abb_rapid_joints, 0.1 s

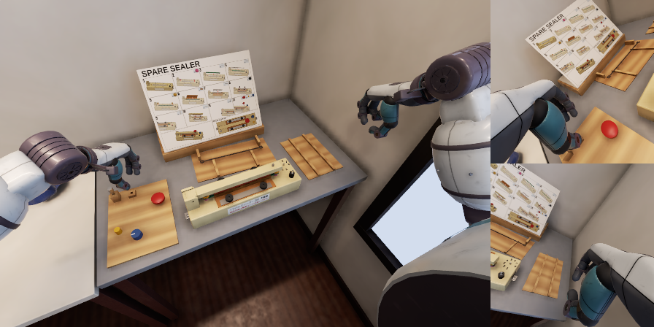R joints 10 43 38 129 46 -100 14, 471 -557 1081, 1 -1 -100, 97 -25 1, 10, tips 24 37 133, 26 80 136, 9 55 92. L joints 76 49 -74 111 46 -59 40, 693 120 945, 3 0 -100, -90 44 -3, 35, tips 21 -30 153, 33 -86 155, 9 -86 154. Torso joints 524. Base. Head -24 48. Camera 154 -31 1496, 61 -27 -75, -41 -91 0
T_ROB_R: MoveAbsJ [9.9,42.9,38.1,129.2,46.3,-99.9,14.5], vmax, fine, tool0;
T_ROB_R: g_MoveTo 10.1;
T_ROB_R: Set_thumb [24.3,36.9,133.4];
T_ROB_R: Set_index [26.0,80.2,135.8];
T_ROB_R: Set_middle [8.9,54.7,92.4];
T_ROB_L: MoveAbsJ [76.3,49.3,-73.7,111.3,45.6,-59.2,39.5], vmax, fine, tool0;
T_ROB_L: g_MoveTo 35.4;
T_ROB_L: Set_thumb [20.9,-30.0,153.2];
T_ROB_L: Set_index [33.2,-85.7,154.7];
T_ROB_L: Set_middle [8.9,-85.9,153.9];
Set_torso [524.1];
Set_base [0.0,0.0,0.0];
Set_head [-24.0,48.4];

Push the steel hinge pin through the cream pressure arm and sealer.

T_ROB_R: MoveAbsJ [9.9,42.9,38.0,129.1,46.2,-99.9,14.4], vmax, fine, tool0;
T_ROB_R: Set_thumb [24.3,37.0,133.4];
T_ROB_R: Set_index [25.9,80.2,135.7];
T_ROB_R: Set_middle [8.9,54.7,92.5];
T_ROB_L: MoveAbsJ [77.4,52.0,-74.1,106.8,53.7,-54.6,29.6], vmax, fine, tool0;
T_ROB_L: Set_thumb [20.9,-30.1,153.2];
T_ROB_L: Set_index [33.0,-86.1,154.7];
T_ROB_L: Set_middle [8.9,-85.8,154.0];
Set_base [0.1,0.1,0.0];
